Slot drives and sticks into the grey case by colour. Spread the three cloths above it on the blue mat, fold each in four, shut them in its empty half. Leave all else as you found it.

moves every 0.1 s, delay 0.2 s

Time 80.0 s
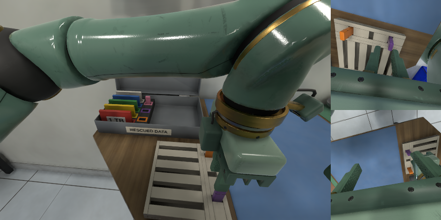C534 R545525259500600500400500509110e609501254 L524562281500600500491500400024e453515295 E506534

hold
hold
L500500499
L500502499
L500505500
L500509500500500499500
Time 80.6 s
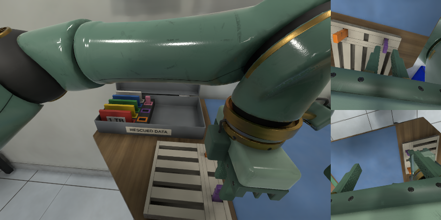C534 R545525259500600500400500509110e609501254 L524563280499600500491500400024e455516295 E506534

L500511500
L499511500
L500510500
L500508500
L500505500
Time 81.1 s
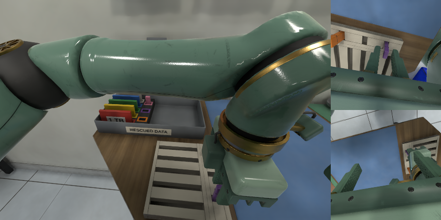C534 R545525259500600500400500509110e609501254 L524569280500600500490500400024e454519297 E506534

L500502499
hold
hold
hold
L499499500499500500476
hold
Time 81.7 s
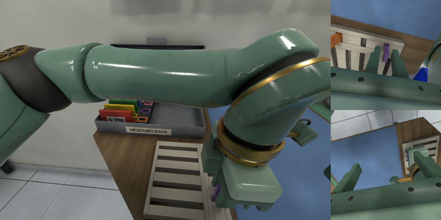C534 R545525259500600500400500509110e609501254 L525570280500600500490500400024e454520297 E506534

hold
hold
L500500499
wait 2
L501491499
L500480499501500500500
L496470500
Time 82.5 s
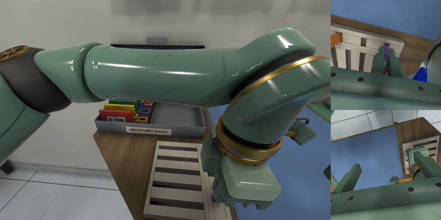C534 R545525259500600500400500509110e609501254 L525569280500600499491499400008e454520297 E506534

L492465503
L487473508
L482484512
L481493517
L482497521e482503503
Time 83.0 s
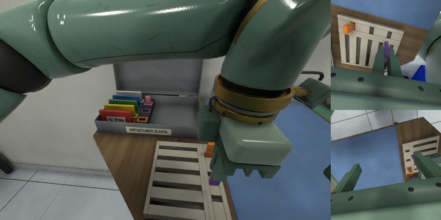C534 R545525259500600500400500509110e609501254 L519555284500600500491500400008e448511294 E506534

L482499526e480504503
L482500529
L483499532
L483498535
L482498537
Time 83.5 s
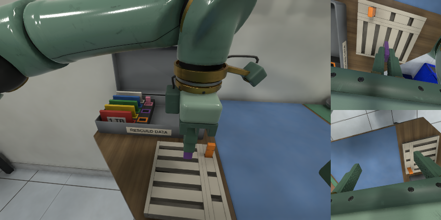C534 R545525260500600500400500509110e609501254 L509555300500600500490500400008e438512296 E506534

L482499538501500499500
L483499539
L483499539
L483498539
L482498538
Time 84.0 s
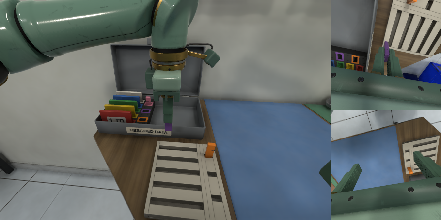C534 R545525260500600500400500509110e609501254 L499555321501600500490500400008e433511295 E506534

L482499536
L482499534
L482500531
L482501529
L483508524
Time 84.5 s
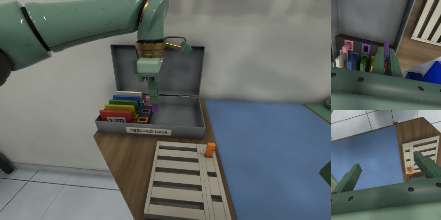C534 R545525260500600500400500509110e609501254 L489555341500600500490500400008e434512295 E506534

L485514520501500500500
L489514515
L492511510
L495505505
L498501501
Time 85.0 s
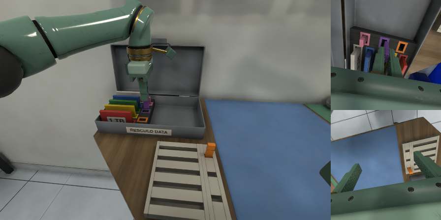C534 R545525260500600500400500509110e609501254 L482562351500600500490500400008e435516297 E506534

hold
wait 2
L500501499
L501504498
L500505498
L500504499
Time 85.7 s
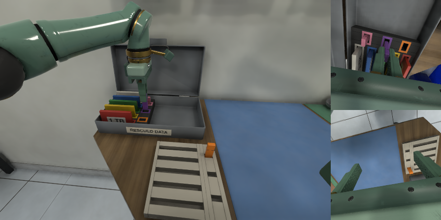C534 R545525260500600500400500509110e609501254 L482563352500600500490500400008e434517297 E506534

L500504499499500500500
L500505499
L500505500
L500504500
L500504499
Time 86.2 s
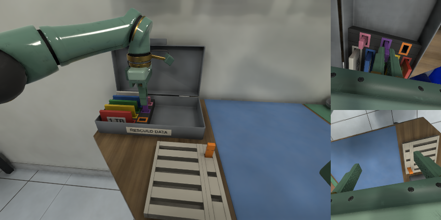C534 R545525260500600500400500509110e609501254 L482566352500600499490500400008e434518298 E506534

L500505499
L500505499
L500504500
L500504500
L500505499
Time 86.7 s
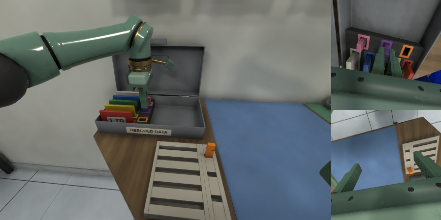C534 R545525260500600500400500509110e609501254 L482569352500600499490499400008e433520298 E506534

L500505499
L500504499
L499504499
L499504500
L500502500
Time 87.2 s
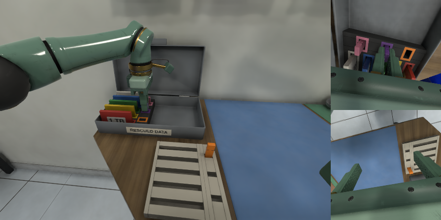C534 R545525260500600500400500509110e609501254 L482572351500600499490499400008e432521299 E506534

L500499499
hold
hold
hold
L500499500
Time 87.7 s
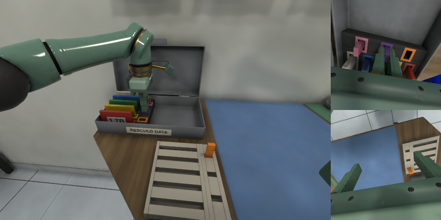C534 R545525260500600500400500509110e609501255 L482572351500600500490500400008e432522299 E506534

hold
L500499500500500500516
hold
hold
hold
hold
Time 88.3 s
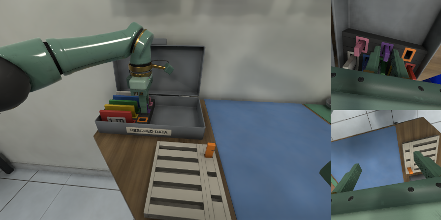C534 R545525260500600500400500509110e609501254 L482572352500600499490499400024e432522299 E506534

hold
L500488499501500500500
L501476497
L507473490
L514477483
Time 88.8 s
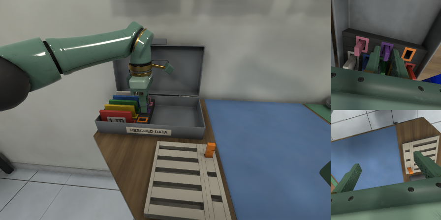C534 R545525260500600500400500509110e609501254 L482569352500600500490500400024e433519298 E506534

L523486476
L529494471
L531498469
L531500469
L531500469
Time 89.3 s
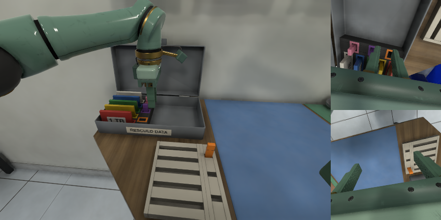C534 R545525260500600500400500509110e609501255 L493561340500600501490501400024e436514297 E506534

L531500469
L531500470500500501500
L531500469
L531499469
L529500469
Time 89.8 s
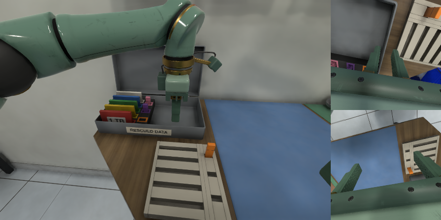C534 R545525260500600500400500509110e609501254 L510561324499600501491501400024e445513296 E506534

L526502471
L522504475
L517505480
L512505486
L506503492
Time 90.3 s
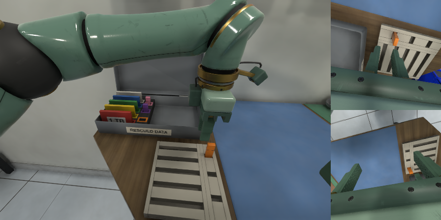C534 R545525260500600500400500509110e609501255 L525562308499600501490501400024e455514295 E506534

hold
hold
hold
L500503500
L500506500
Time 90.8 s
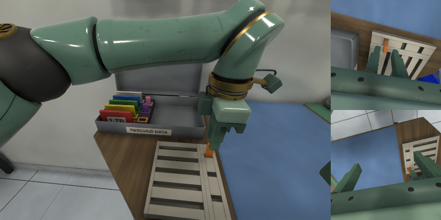C534 R545525260500600500400500509110e609501254 L527563306500600501490501400024e456514295 E506534

L500508500499499500500e501511504
L500509500e500511504
L500511499
L499511500
L499508500
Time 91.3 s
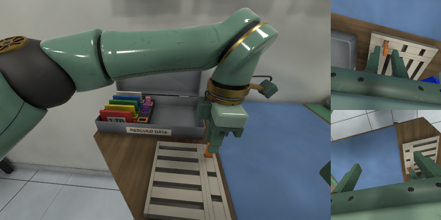C534 R545525260500600500400500509110e609501254 L527567306500600500491500400024e456519296 E506534

L500505499
hold
hold
L500499500
hold
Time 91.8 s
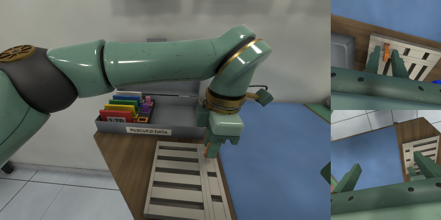C534 R545525260500600500400500509110e609501254 L527571306500600500491500400024e455520297 E506534

L500499499500500500476
L500499499
hold
hold
hold
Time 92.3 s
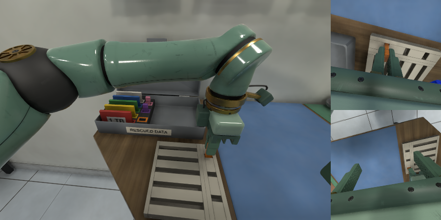C534 R545525260500600500400500509110e609501254 L527571306500600500491500400008e456520297 E506534

hold
L500490499
L499480499500501499500
L496470500
L492466503
L486473507
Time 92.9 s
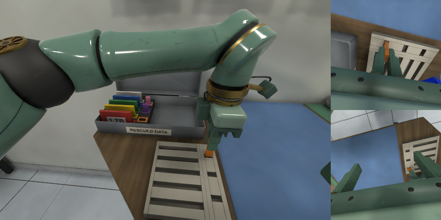C534 R545525260500600500400500509110e609501254 L526563306501600500490500400008e455516295 E506534

L479484511
L474492514
L471497515
L468499517
L465499519
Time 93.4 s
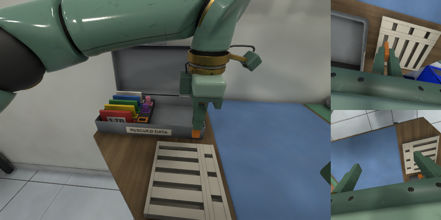C534 R545525260500600500400500509110e609501254 L515555313501600500490500400008e445510295 E506534

L464499521
L465499521
L465500522
L467500522
L471500522
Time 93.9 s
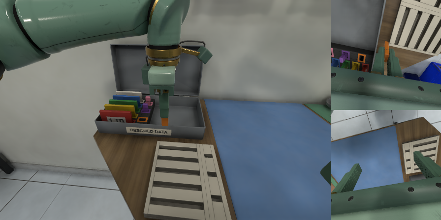C534 R545525260500600500400500509110e609501254 L495555324501600499490500400008e430511295 E506534

L475501522
L479508521
L484514519
L489514515
L493511511
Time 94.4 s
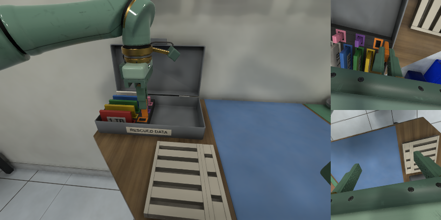C534 R545525260500600500400500509110e609501254 L482559336500600499490499400008e424513295 E506534

L496505506
hold
hold
hold
hold
L500500499
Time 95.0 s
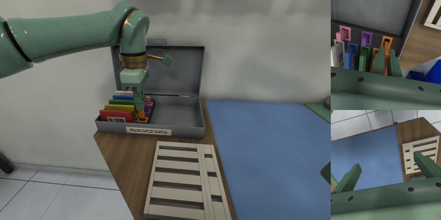C534 R545525260500600500400500509110e609501254 L480562340500600500490500400008e424515295 E506534

L500502498
L501503498501501500500
L501504499
L500504500
L500504500
L500504499
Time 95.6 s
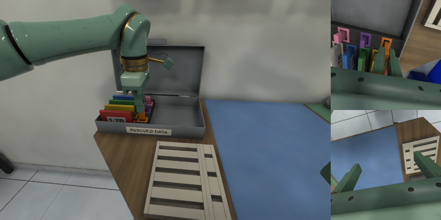C534 R545525260500600500400500509110e609501254 L481564339500600500490500401008e423516296 E506534

L500505499
L500505499
L500505499
L499504499
L499504500
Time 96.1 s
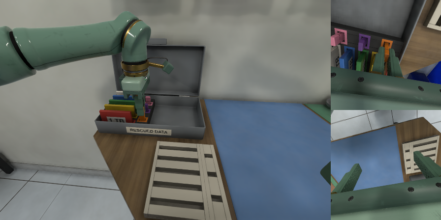C534 R545525260500600500400500509110e609501254 L481567339500600500489500401008e422518296 E506534

L500504500
L500504499
L500505499
L500505499
L500505500
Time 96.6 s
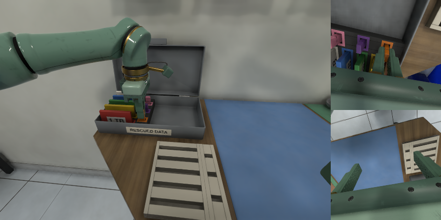C534 R545525260500600500400500509110e609501254 L480570339500600500490500401008e422519297 E506534

L500504500
L500504499
L500499499
hold
hold
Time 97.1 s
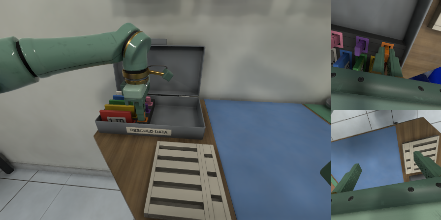C534 R545525260500600500400500509110e609501255 L480572339500600501490501401008e422520297 E506534

hold
hold
hold
L500499500500500500516
hold
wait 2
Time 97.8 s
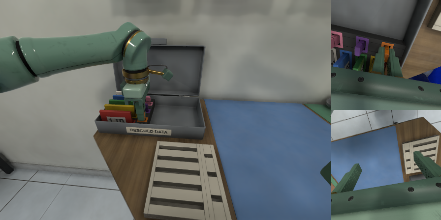C534 R545525260500600500400500509110e609501254 L481572339500600500490500401024e422520297 E506534

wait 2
L500490499
L499479498
L498471494500501500500
L495468490500503500500
L488472482500505500500
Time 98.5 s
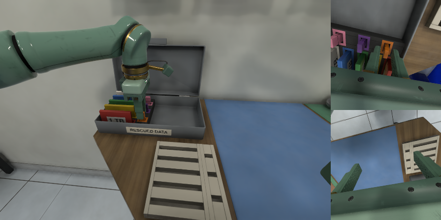C534 R545525260500600500400500509110e609501254 L480566339500600500489500401024e422515295 E506534

L483477475500508500500
L482481474500511500500
L483485475499513500500
L484488476499515500500
L483488476500515500500
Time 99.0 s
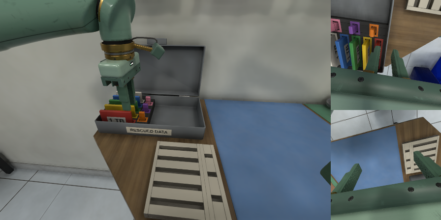C534 R545525260500600500400500509110e609501254 L473553328500600501475501403024e411508289 E506534

L483489476500515500500
L484490477499515501500
L484492477499515501500
L483494478500515500500
L484495480500514500500
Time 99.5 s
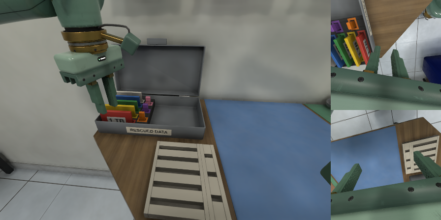C534 R545525260500600500400500509110e609501254 L464547316500600500449501414024e400506281 E506534

L486497483499512500500
L490498486499509500500
L492499490500506501500e492504496
L496499495500503501500
hold
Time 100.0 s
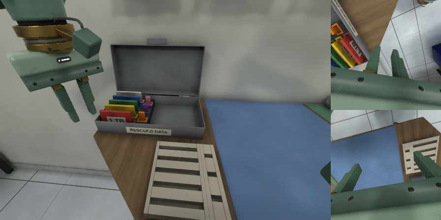C534 R545525260500600500400500509110e609501254 L457545307501600501431501428024e392507276 E506534

hold
E498492
E491469
E482436
E473406
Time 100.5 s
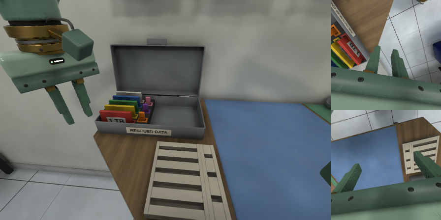C533 R545526260500600500400500509110e609502255 L456546306500600500430500428024e392507275 E505533

E468388
E468387
E473405
E482437
hold
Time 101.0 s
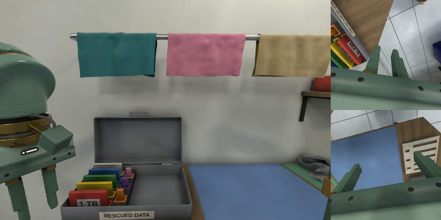C504 R539538266500600500400500494110e604514271 L445557298500600500442500419024e386519259 E497504

hold
hold
hold
hold
hold
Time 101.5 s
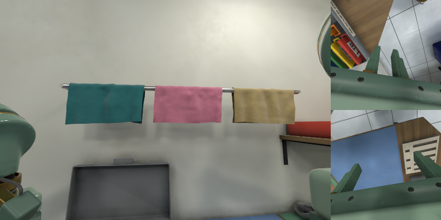C494 R537541269500600500401500489110e602517277 L441561297500600500445500416024e385523255 E494494

hold
B500493500
B500480501
L503499499 B500466503
B500455503
B500448503
B500450503
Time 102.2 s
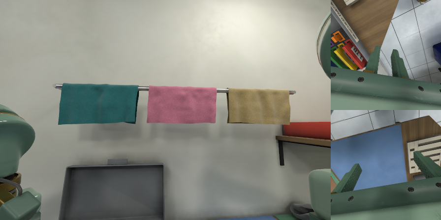C494 R537541269501600501401501489110e605517277 L441561297500600500445500416024e388523255 E494494

B500455504
B500466503
B500481501
hold
hold
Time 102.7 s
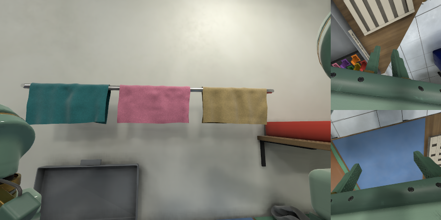C494 R537541269500600500401500489110e602517277 L441561297500600500445500416024e384523255 E494494

hold
hold
hold
hold
R500499502500504501497 L501499500501498499500
